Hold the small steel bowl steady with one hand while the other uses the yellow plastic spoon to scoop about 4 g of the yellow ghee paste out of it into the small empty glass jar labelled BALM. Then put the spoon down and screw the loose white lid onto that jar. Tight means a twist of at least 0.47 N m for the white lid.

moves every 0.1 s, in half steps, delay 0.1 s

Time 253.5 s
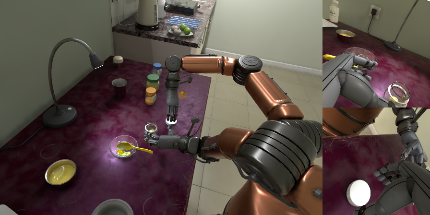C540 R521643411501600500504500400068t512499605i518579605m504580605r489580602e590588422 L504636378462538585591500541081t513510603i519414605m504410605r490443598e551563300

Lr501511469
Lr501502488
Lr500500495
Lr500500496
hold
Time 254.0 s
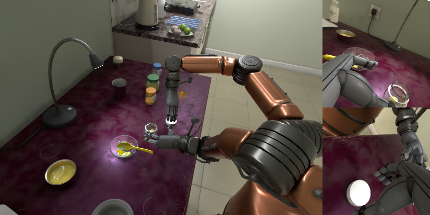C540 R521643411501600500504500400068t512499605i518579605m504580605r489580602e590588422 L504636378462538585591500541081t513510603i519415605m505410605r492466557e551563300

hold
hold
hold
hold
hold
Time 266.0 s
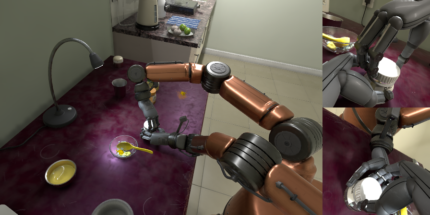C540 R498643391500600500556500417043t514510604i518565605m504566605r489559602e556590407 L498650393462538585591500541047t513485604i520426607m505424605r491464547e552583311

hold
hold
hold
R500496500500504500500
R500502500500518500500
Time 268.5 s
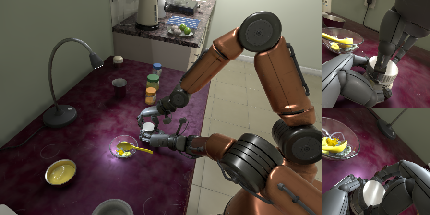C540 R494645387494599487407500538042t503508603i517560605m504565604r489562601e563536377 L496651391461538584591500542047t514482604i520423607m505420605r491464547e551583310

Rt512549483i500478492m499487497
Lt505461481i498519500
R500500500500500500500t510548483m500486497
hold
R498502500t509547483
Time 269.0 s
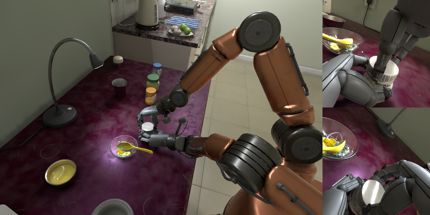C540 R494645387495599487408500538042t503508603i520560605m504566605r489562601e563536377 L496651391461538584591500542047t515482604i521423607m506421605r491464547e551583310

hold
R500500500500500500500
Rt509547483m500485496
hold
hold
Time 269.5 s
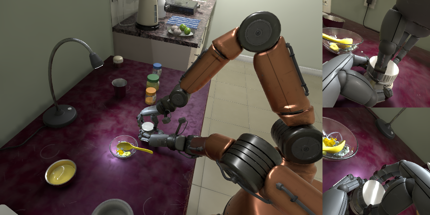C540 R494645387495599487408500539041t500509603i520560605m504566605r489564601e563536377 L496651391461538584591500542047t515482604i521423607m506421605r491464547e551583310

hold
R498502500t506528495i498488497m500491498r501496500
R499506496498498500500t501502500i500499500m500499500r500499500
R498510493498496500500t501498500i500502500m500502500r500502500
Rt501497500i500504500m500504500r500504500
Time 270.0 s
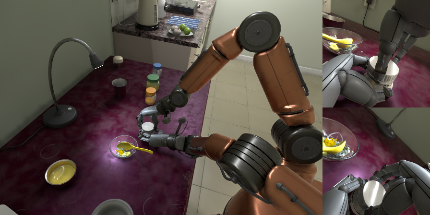C540 R494645387495599486408500538043t498507602i520560605m505566605r489564602e563536377 L497651391461538584591500542047t515482604i521423607m505421605r491464547e551583310

Rt504492500i500510500m500509500r500510500 L500500500
Rt510487500i499517500m499515500r500515500
Rt511492501m499509500r500510500
Rt509499502i498508500m499503500
Rt505503502
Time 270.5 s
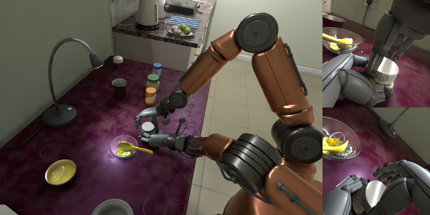C540 R494646386495599486407501537070t508496603i519577605m504580605r489579602e563537378 L497651391461538584591500542047t516482604i520423607m505421605r491464547e551583310

Rt503504501
hold
R502498500
hold
R500496500
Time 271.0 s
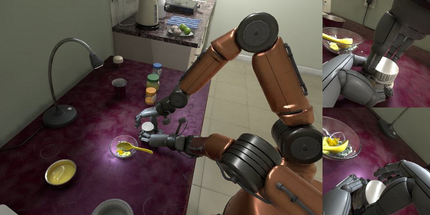C540 R494646386495599486407501537066t512500604i518578605m504579605r489579602e563537378 L497651391461538584591500542047t516482604i520423607m505421605r491464547e551583310

R500494500502500499500
R500492500507496498500
R500488500511494497500
R502486500514494495500
R502484500514492495500
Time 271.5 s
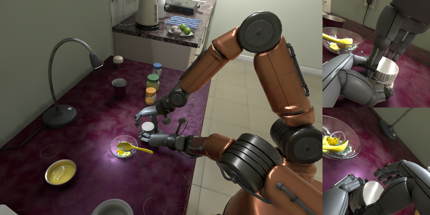C540 R494644387498600492406501534066t512500604i518578605m504579605r489579602e563535375 L497651391461538584591500542047t516482604i520423607m505421605r491464547e551583310

R502486500512494495500
R501490502509488496500
R502496500504474499500
R504500501500464500500
R502500500500462500500
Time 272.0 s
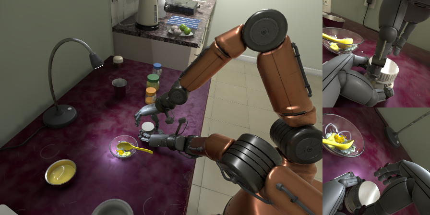C540 R495642387501600499402501519066t512500604i518578605m504579605r489579602e564534373 L497651391461538584591500542047t516482604i520423607m505421605r491464547e551583310

R500498500502464500500
R500498500500464500500
R502500500500464500500
R501500502500464500500
R502500499500460500500
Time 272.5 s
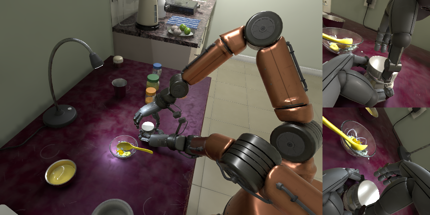C540 R495642387501600500401501484066t512500604i518578605m504579605r489579602e574541393 L497651391461538584591500542047t517482604i520423607m505422605r491464547e551583310

R502500500500456500500
R502500500500452500500
R500500500500446500500
R500500500500440498500 Lt501460481i497519500m500530494
R502500500500432498500
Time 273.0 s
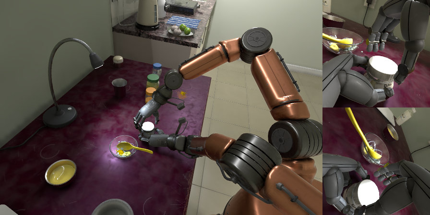C540 R495641387501600501419501441066t512500604i518578605m504579605r489579602e582559410 L497651391461538584591500542047t517482604i520423607m505422605r491464547e551583310

R504502501500422498500
R502504500500414498500
R502504500500408498500
R504504499500402498500
R506506501503398497500
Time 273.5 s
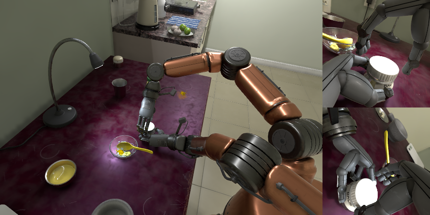C540 R495641387500600500485500401067t512500604i515582604m504579605r489579602e572578415 L497651391461538584591500542047t516482604i520423607m506422605r491464547e551583310

R507508504503396497500
R511512505505396495500i507494502
R510516509507396496500i509493502
R503510503505400497500i502498501
R501508502504414499500i500501500r502504501e456482454
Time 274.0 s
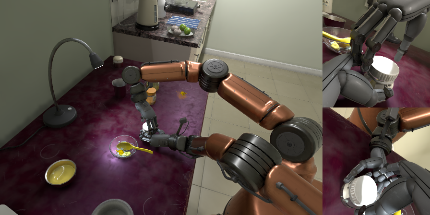C540 R495642388499600499571500430065t512500604i519577606m503578605r488574601e551586403 L497651391460537584590500543047t516483604i520424607m506422605r491464547e552583311

R500508502504428499500r502506501e470474462
R500506502504446499500e482484475
R500512502504464501500i499500500r500501500
R501512502502480500500m500502500r499499500
hold
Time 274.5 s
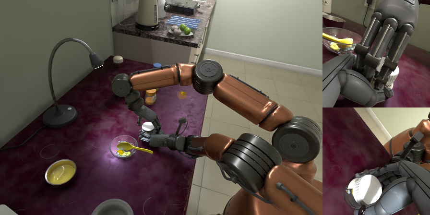C540 R495644388499600500597501475065t512500604i518579606m503576605r490580603e543583395 L497651391461538584591500542047t515483604i520424607m506422605r491464547e551583310

Rm501503500
Rt500504500i500498500m501497500r500498500
Rt500506500i500496500m501495500r500496500
Rm500495500
R500502502501500502500t500505500i500496500m500495500r500496500
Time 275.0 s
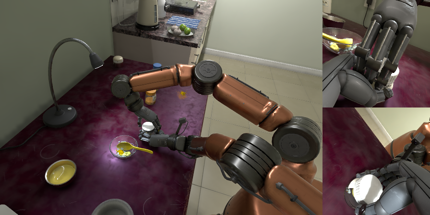C540 R496645388500600500597500477056t513505604i517576605m503572605r489576602e543584395 L497651391461538584591501542047t515483604i520424607m506422605r491464547e551583310

Rt500505500i500496500m500495500r500496500
Rt500505500i501496500m500495500r500496500
Rt500505500i501496500m500495500r500496500
Rt500499500i500496500m500501500r500495500
Rt500499500i500495500m500501500r500495500
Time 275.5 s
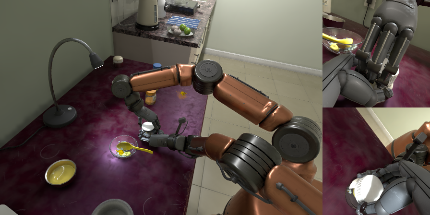C540 R495645389499600501597501477048t513508604i518570605m503568605r489570602e543584395 L497651391461538584591500542047t515483604i520424607m506422605r491464547e551583310

Ri500495500r500495500
Rt501514499i500493499m500495499r500495500
Rt502532493i499484497m500490498
Rt504546484i499475494m501486496
Ri499474493m501486496
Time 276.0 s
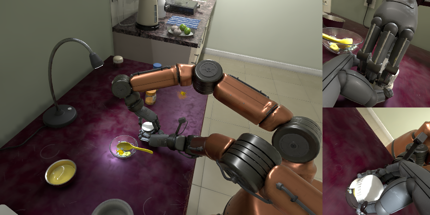C540 R495645389499600501597501477045t512510604i518568605m503567605r489564603e543584395 L497651391461538584591500542047t515483604i520424607m506422605r491464547e551583310

Rt505545482i499472492m501483495r500497500 Li498518500
hold
Rt504541485i499474493m501484496
Rt504537488i499477495m501486497
Rt501517497i499490499m500494499
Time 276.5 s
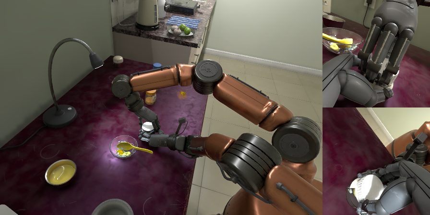C540 R495645389499600501597501477044t512511604i519568605m503567605r489561603e543584395 L497651391461538584591500542047t515483604i520424607m506422605r491464547e551583310

Rt500499500i499501500m500501500r500502500
Rt500497500i499503500m500503500r500504500
Rt500496500i500505500m500505500r500506500
Rt500494500i500506500m500507500r500510500
Rt500496500i500503500m501503500
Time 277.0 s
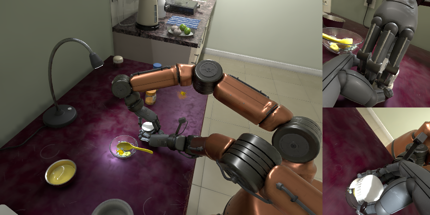C540 R495645389499600501597501477052t512507604i518572605m502571605r489566603e543584395 L497651391461538584591500542047t515483604i520424607m506422605r491464547e551583310

Rt500499500i499500500m501500500
Rt500502500
R502496500t500503500
R501490504499500498500t500504500i500497500m500496500r500497500
R501490504t500505500i500495500m500495500r500495500
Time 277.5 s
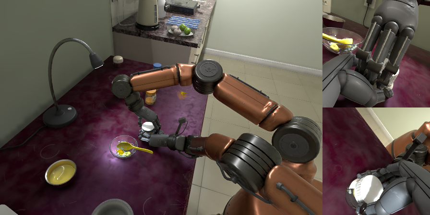C540 R496644389499600501597501477054t512506604i517573605m503572605r489572603e543583395 L497651391461538584591500542047t515483604i520424607m506422605r491464547e551583310

Rt500505500m500495500
Rt501500500i500495500m500499500r500495500
Ri500498500r500495500
Rt501514499i500493499m500496499
Rt502533493i500484497m500490498
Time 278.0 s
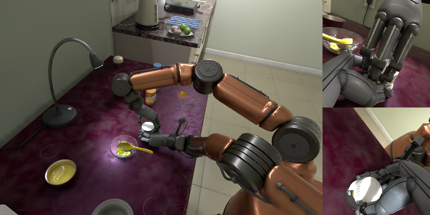C540 R496644389500600500597500477048t513507605i518568605m503569605r489565603e543583395 L496651391461538584591500542047t515483604i520424607m506422605r491464547e551583310

Rt504546483i499475494m500485496
Ri499475494
Rt504545482i499472493m501482496r500497500
Ri500472492m501482495 Lt504460481i498517500m499530494
Rt503544482r501492498
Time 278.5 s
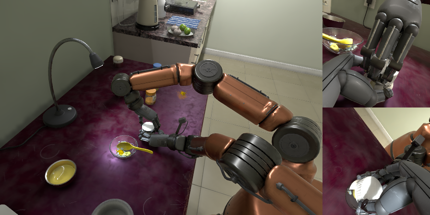C540 R496644389500600500597500477043t514512605i517567605m503568605r489563603e543583395 L497651391461538584591500542047t515483604i520424607m506422605r491464547e551583310

hold
hold
R502498500500512500500
R502500500500528500500
R502500500500546502500
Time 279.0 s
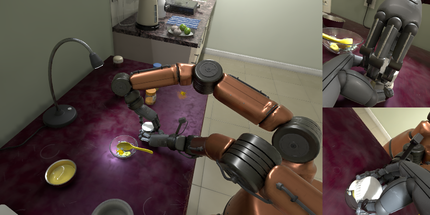C540 R496644389500600500596500470043t513511605i519566605m503567605r490561602e543583395 L497651391461538584591500542047t516483604i520424607m505422605r491464547e551583310

R500500500500558502500
R500500500500566500500e528506528
R500500500498572500500
R502500500498574501500
R500500498500572502500
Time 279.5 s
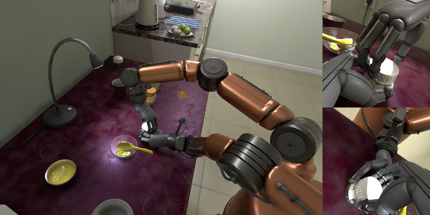C540 R496644389500600500563499422043t513511605i519566605m503567605r490561602e549584401 L497651391461538584591500542047t516483604i520424607m505422605r491464547e551583310

R500500498500572502500
R500500500500574502500
R500500500500574502500
R500500500500574502500
R498500500500574502500e557468520
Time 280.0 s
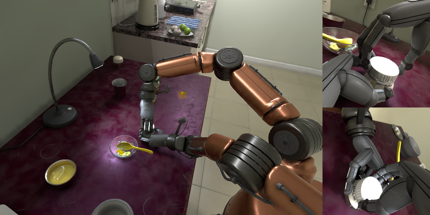C540 R496644389500600500499500400043t512511605i519566605m504568605r490561602e564577410 L496651391462538584591500541047t516483604i520424607m506422605r491464547e551583310

R498500500500574502500
R498500500500568502500
R498500500500562500500
R498498500500554502500
R498498501500548502500
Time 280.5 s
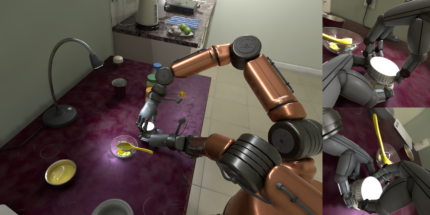C540 R496644388501600500439501420043t513511605i520566605m503568605r490561602e577566412 L496651391462538584591500542047t516483604i520424607m506422605r491464547e551583310

R498498501500542502500
R498498500500536502500
R498498500500534502500
R498498500500532502500
R498498500500532502500
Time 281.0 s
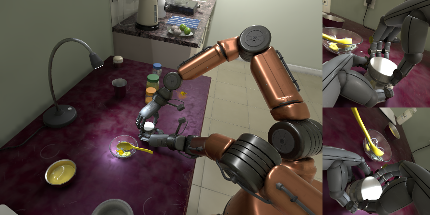C540 R496644388500600500415500448043t512511605i520566605m503568605r490561602e579556408 L496651391462538584591500542047t515483604i520424607m506422605r491464547e551583310

R498498500500532502500
R498498501500534502500t508546481i496475493m501483495r500495499
R498496501500534502500
R498496501502526500500t513546481
R497496503502518500500
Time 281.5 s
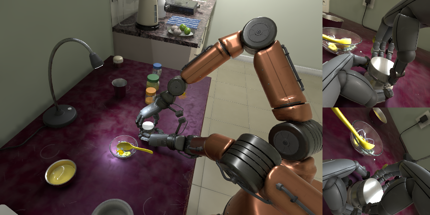C540 R495644388500600499403500474043t503510604i519564605m504568605r489563602e576547400 L497651392463538585591500540048t515483604i521424607m506422605r491464547e551583310

R499496504500516500500t518547481i498477493
R499496504500514500500
R499496504502514500500t521547480
R499496504501514502500
R500500500500500500500t522547480i496477493 L500500500500500500500
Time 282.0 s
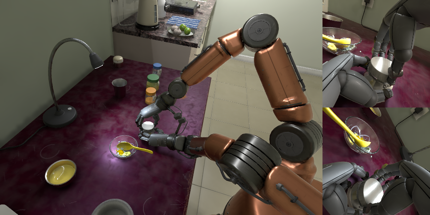C540 R495645388500600500401500485042t503510603i520563605m505568605r489564603e574544395 L497651392463538585592500540048t514483604i521423607m506421606r491464547e551583310

hold
R500498500t522548479
hold
hold
Lt506461483i497517500m498529494
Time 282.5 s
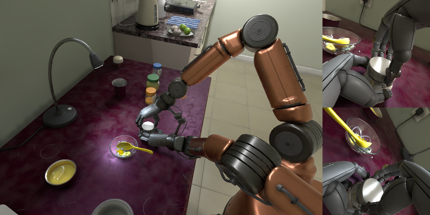C540 R495645388500600499402500482043t507510604i519564605m504568605r489563602e574544396 L497651392466538586593499537048t513482604i521423607m506421606r491464547e550582309

Lt503480495i498508501m499515499
Lt500501500i501500500m501500500
Lt500503500i500498500m501498500
Rt518548479r500494499 Lt501504500i500497500m500497500
Ri499473492m500485496r500499500 L502498500t501517499i499494499m499491499r500500502
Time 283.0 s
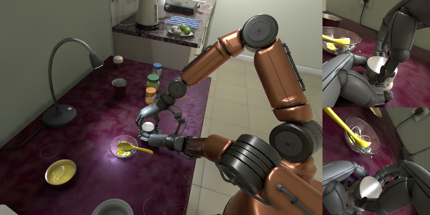C540 R495644388500600500402500483041t523512604i516566605m503565605r490558601e574544396 L496651392465538585592500538054t512485604i521420607m507418606r491464548e550583309

Rt498543482m501487497 Lt501528498i499494498m499492499r500500504
Rt492542483r500503501 Lt500523498i499494498m499495499r500502506
Rt488541484r500502500 Lt500510499i499495498r500501505
Lt500500501i499495498m499502500r500502507
Rt488541483r500498499 Lt500497501m500503500r500501506
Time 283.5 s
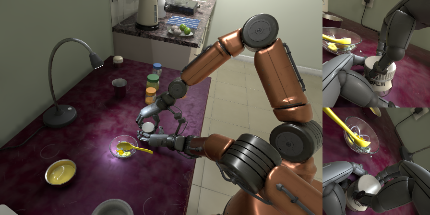C540 R495644388500600500401500484038t530514603i513567605m502564604r489559602e574544395 L497651392464538585592500540081t513511603i520411604m506411605r491466553e551583309

Rt488542483i503472492r500495499 Lr500501506
Li500499500m500501500
Rt491542483m503484496r500498500 Li501501500
Rt492543482r501499500 Lr501500502
hold
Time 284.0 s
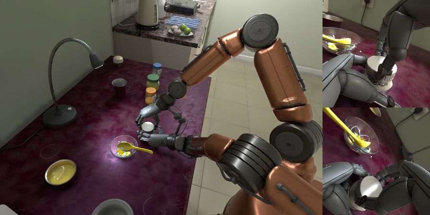C540 R495645388500600500401500484042t519513605i515567605m502567605r489560602e574544395 L497651392463538585592500540081t513508604i520410604m505413605r491467559e551583310

Rt496544482r501495499 Lr501500501
R500492500t498544482m502483495r501492498 Lr500500499
R500482500 Li500502501
R501470502500502500500 Li500503501r500499498
R505458505500504500500t503545482i501474493
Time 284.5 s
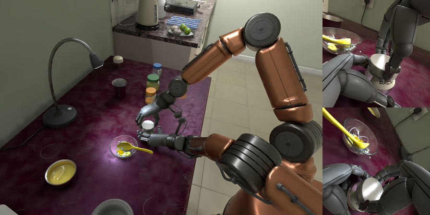C540 R495642388500600500401500484043t510511604i516566605m504567606r489562602e574543395 L497651392463538585592500540081t513508604i520411604m505413605r492467559e551583310

R511458515500510500500 Lr500500498
R519470530500520500500 Lr499499497
R527484540500528500500
R532494547500534500500 Lr499499497
R533498551500538500500
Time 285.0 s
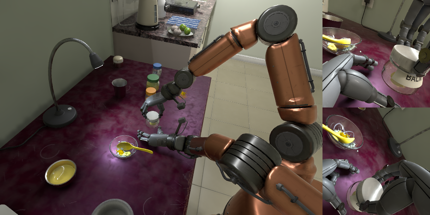C540 R500635395501600500400501502043t510511604i517565605m504567606r489562602e580536390 L497651392463538585592500540081t513508604i520414605m505413605r491466555e551583310

R534500554500538500500 Lr500500499
R534500554500536500500t505546482m500484495 Lr501500501
R536500554500538502500 Lr501501501
R534500554500538500500 L502496500
R534500554500538500500 L504492501r500501501
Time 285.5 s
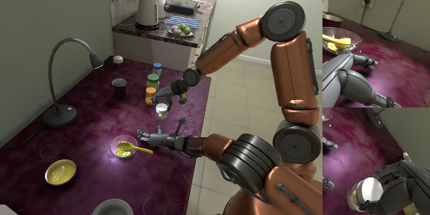C540 R510635411500600499408501540043t510511604i517565605m504567605r489562602e580531382 L497650392463538585592500540081t513507604i520414605m505413605r492466555e551583310

R534500554500536500500t506546482 L506488501
R536500554500536500500 L508482502
R536500554502538500500 L510478502
R536502554502538499500 L512474503r500499500
R534502554500536498500 L512474503
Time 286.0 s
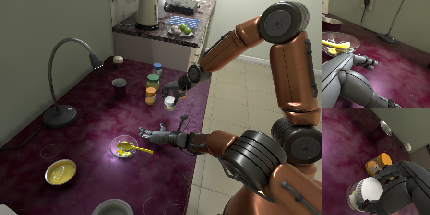C540 R518635424500600500426500567043t512511604i517565605m503567605r490562602e577530379 L499646392463538585592500540081t513508604i520414605m505413605r492467556e551580309

R536500554500538500500 L512474503
R536502554500538500500 L512474503
R534502554500536500500 L512474501
R534502554500538500500 L512476503
R534500552500538500500 L512476503
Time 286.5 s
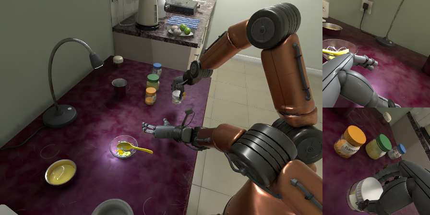C540 R528636439500600499454501589043t512511604i517565605m503567605r490561602e570532376 L502639393463538585592500540081t513508604i520414605m505413605r492466556e553574309

R534500552500536498500 L510480502
R534500552500536498500 L506486501
R533500551500538500500
R532500553502538500500 L502496500
R534500554502536500500
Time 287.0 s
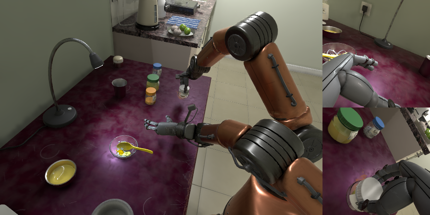C540 R538636455500600500492500600043t512511604i517565605m503567605r490561602e554541373 L504636393463538585592500540081t513508604i520414605m505413605r492466556e554570308

R536502552500536500500
R532504547500534500500
R525510539500530500500
R520518528500520498500
R511524515500510498500
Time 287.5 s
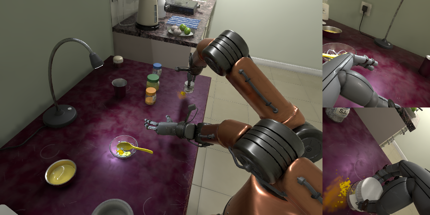C540 R545638466500600499519501598043t512511604i517565605m503567605r490561602e545552375 L504636394463538585592500540081t513508604i520414605m505413605r492466556e554570308

R505524505502504500500
R502518500
R500510500500500500500
hold
hold
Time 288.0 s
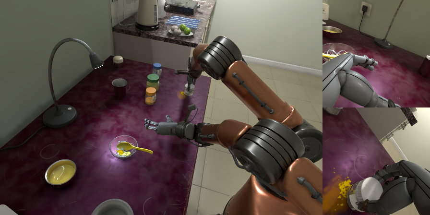C540 R546643468500600500522500598043t512511604i517565605m503567605r490561602e543557378 L504636394463538585592500540081t513508604i520414605m505413605r492466556e554570308

Rt505546481m501484496r500491497
hold
R500502498
R500504498
R500506498
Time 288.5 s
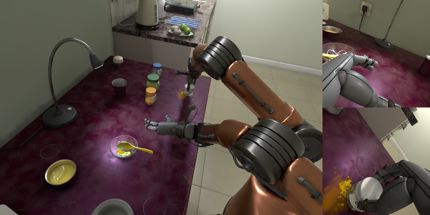C540 R546644468500600500522500598043t514510605i517565605m504567605r489560602e543557378 L504636394463538585592500540081t513508604i520414605m505413605r492466556e554570308

R500506498
R500506500
R500498500
hold
hold
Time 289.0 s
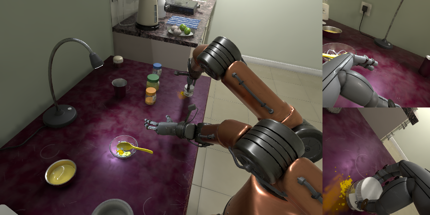C540 R546644468500600500522500598043t514511605i517566605m504567605r489560601e543557378 L504636394463538585592500540081t513508604i520414605m505413605r492466556e554570308

hold
Rt502546481
hold
hold
hold
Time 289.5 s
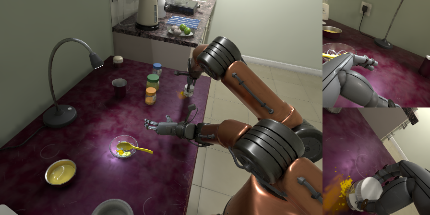C540 R546644468500600500522500598043t514511605i517566605m504567605r489560601e542557378 L504636394463538585592500540081t513508604i520414605m505413605r492466556e554570308

hold
hold
hold
R500500500t499525495i500487498m500492499r501496499
Rt501500500i500499500m500499500r500499500
